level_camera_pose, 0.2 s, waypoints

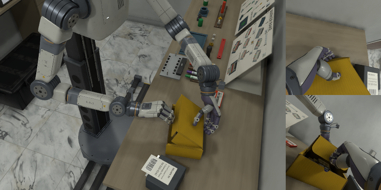R 117 871 668, 77 62 -14, 61 -78 -11, 0, tips 13 42 124, 21 48 125, 4 49 125, -12 51 121, -27 53 109. L 242 885 625, -54 57 -62, -79 -59 15, 61, tips 16 -9 125, 21 -84 125, 4 -85 125, -13 -82 121, -28 -86 109. Base. Camera 986, 0 74 67, 100 0 0
R529718417577562486561422489000t500500500i500500500m500500500r500500500l500500500 L561721406446557438421441515061t500500500i500500500m500500500r500500500l500500500 B500500500

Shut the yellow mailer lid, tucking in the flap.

R529720417577562486561421489000t503510496i500496498m499498499 L558722406455563437413454516058t497498500r500501500l500499500
